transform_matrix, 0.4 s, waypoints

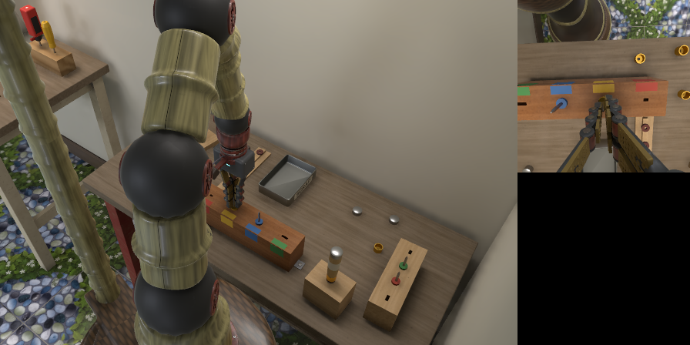R 374 298 914, -1 -1 -100, -25 97 -1, 4. Camera -124 -368 1871, 46 53 -72, 76 -65 1
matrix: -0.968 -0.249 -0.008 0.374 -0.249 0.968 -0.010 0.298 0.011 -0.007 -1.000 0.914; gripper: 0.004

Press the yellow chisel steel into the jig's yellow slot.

matrix: -0.968 -0.250 -0.007 0.371 -0.250 0.968 -0.008 0.296 0.009 -0.006 -1.000 0.897; gripper: 0.000
